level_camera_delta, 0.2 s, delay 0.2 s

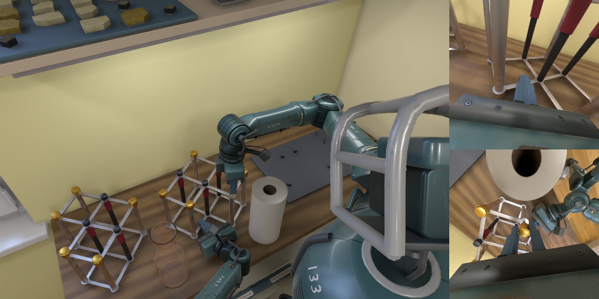R 14 697 582, -1 100 -1, 13 -1 -99, 23. L -82 880 579, -55 29 79, 82 -1 57, 0. Base. Camera 906, -1 69 73, 100 1 0

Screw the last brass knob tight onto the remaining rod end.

R502511502504500473492 L499509498497500498500
